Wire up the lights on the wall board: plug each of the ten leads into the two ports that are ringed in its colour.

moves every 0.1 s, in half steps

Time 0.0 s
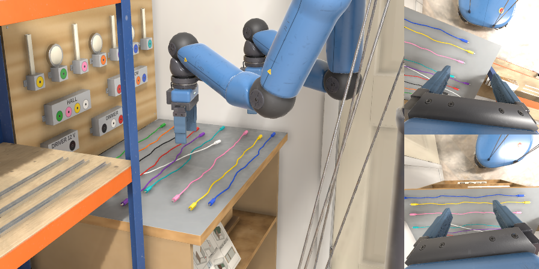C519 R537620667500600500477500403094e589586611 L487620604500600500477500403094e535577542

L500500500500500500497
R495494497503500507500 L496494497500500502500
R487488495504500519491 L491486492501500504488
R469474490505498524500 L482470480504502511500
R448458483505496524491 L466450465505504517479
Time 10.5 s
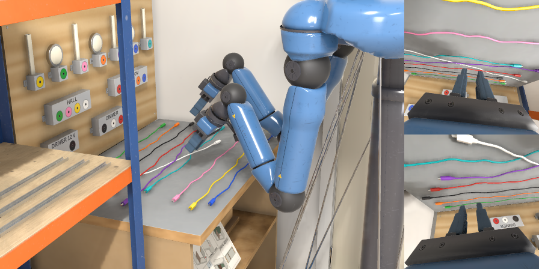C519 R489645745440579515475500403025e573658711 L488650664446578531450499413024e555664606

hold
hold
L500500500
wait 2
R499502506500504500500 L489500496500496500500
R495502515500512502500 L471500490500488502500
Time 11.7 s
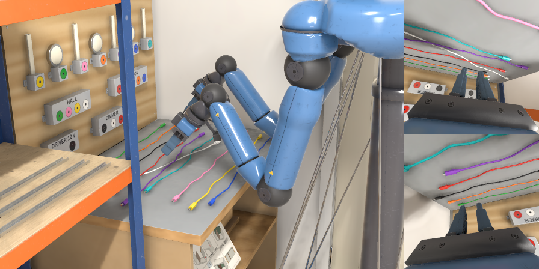C519 R485646755445576534447500415025e570657711 L467650658437577514478499403027e545662612

R481502543503536505503 L408494469501462506500
R481502543504536503500 L408494469501462506500
R481504543504538503500 L408496471501462506500
R481502543504538503500 L408496471499462506500
R483502542504538503500 L410496472499462504500
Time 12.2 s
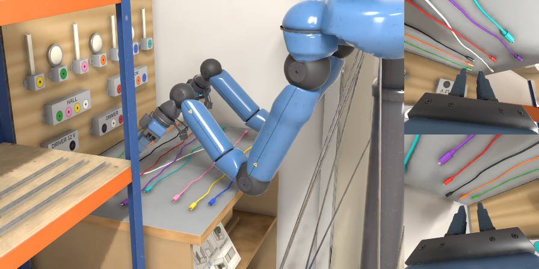C519 R480647766457574552423500436028e562653712 L444649650433574493510500401027e531656619

R481504541505538503500 L409494473499462506500
R479504541505536503500 L411496474499462506500
R472508537504536501500 L416502481499464504500
R462514535502538500500 L424508495499464504500
R453518531502538500500 L431516508500462502500
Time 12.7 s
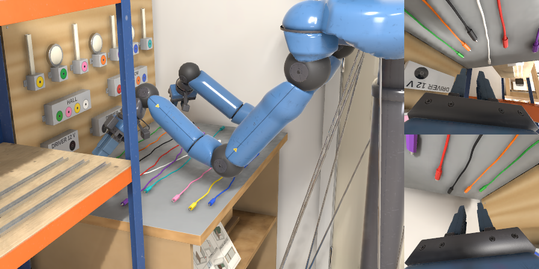C519 R472649778480571568404500472028e550645715 L417649644438571466548500412027e514644627

R445524528500536500500 L439524518500462500500
R446524524500534500500 L447524522500466502500
R455520519500528502500 L453520521502470502500
R471512511500518502500 L468514516502478500500
R487504503500508500500 L486506509500490500500
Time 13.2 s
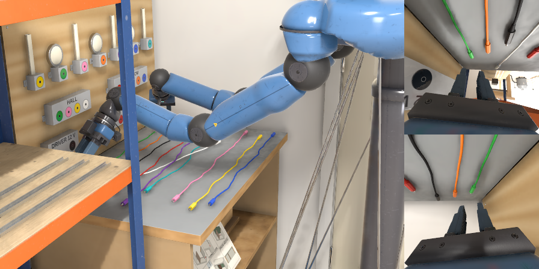C519 R459655784500571571400500500028e534627718 L403655648451571449573500431027e499625636

R496500501500504500500 L497502505500496500500
hold
hold
L500500500
hold
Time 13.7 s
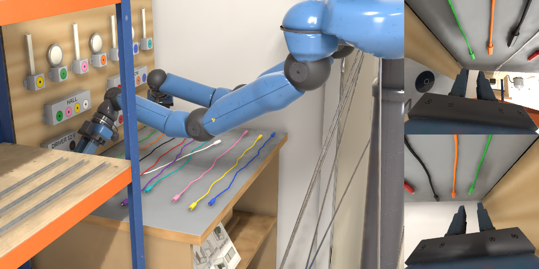C519 R459655785501571571400500502028e533626719 L403655649452571448574500432027e498622637

L495510497
L487526491
L480540488502502500500
L476548487
L482546490
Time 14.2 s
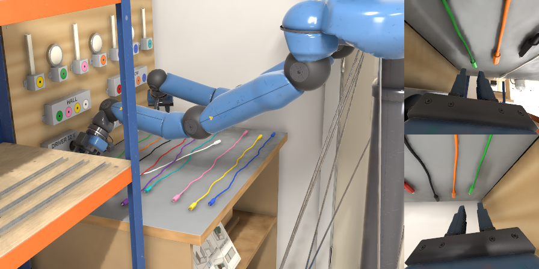C519 R459655784501571571400500502028e533626719 L398665646452571448573500432027e495620636

L491536494
L498526498
L502516500
hold
L500502500
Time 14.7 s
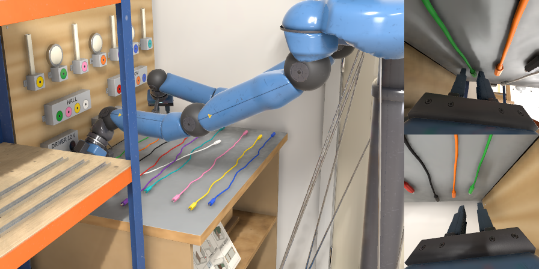C519 R459655785501571571400500502028e533626719 L397670646452571449573500432027e494618636

L500500500500500500473
hold
hold
hold
hold
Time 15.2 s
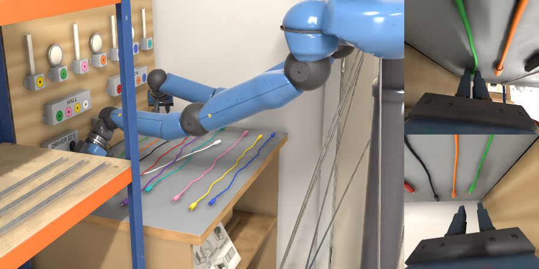C519 R459655785501571571400500502028e533626719 L397670646452571448573500432011e494618636

hold
hold
hold
R496516507
R493532517500504500500
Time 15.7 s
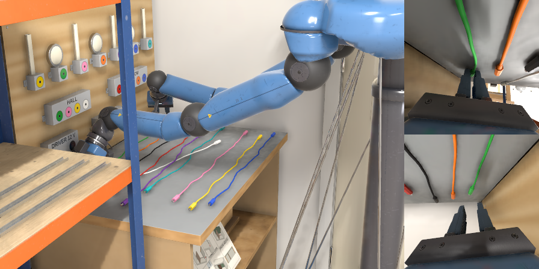C519 R458657785501571571400500502028e533625719 L397670646452571449573500432011e494618636

R491544523500506500500
R489548522500504502500
R493544513500502502500
R497534504
R500522500
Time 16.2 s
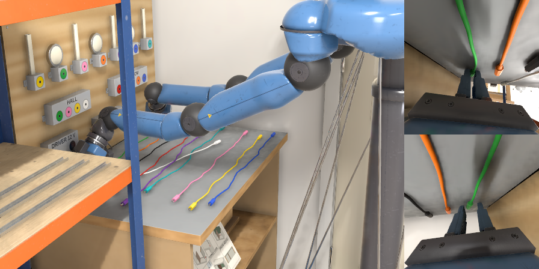C519 R456669790504571571400500506028e529618722 L397670646452571449573500432011e494618636

R500510500500500500500
R500504500
hold
hold
R500500500500500500472
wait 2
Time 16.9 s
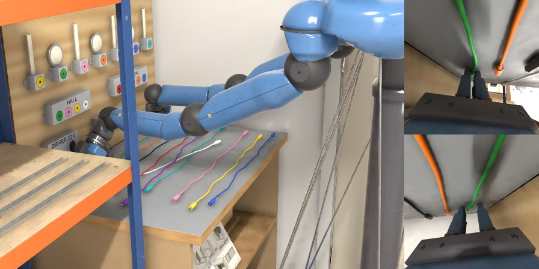C519 R457670790504571571400500506023e529617722 L397670646452571449573500432011e494618636

hold
hold
hold
hold
hold
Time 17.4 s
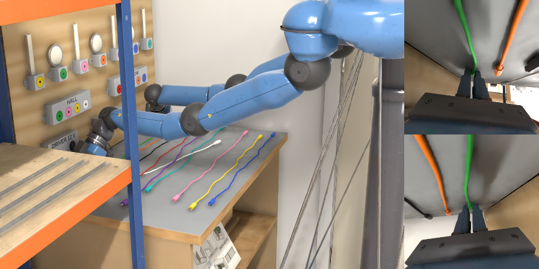C519 R456670790504571571400500506011e529617722 L397670646452571449573500432011e494618636

R505494497 L504492499
R509486494 L513482497
R516474491 L522468494500502500500
R521466486 L531456490500504500500
R524460474500496500500 L542454486500512500500
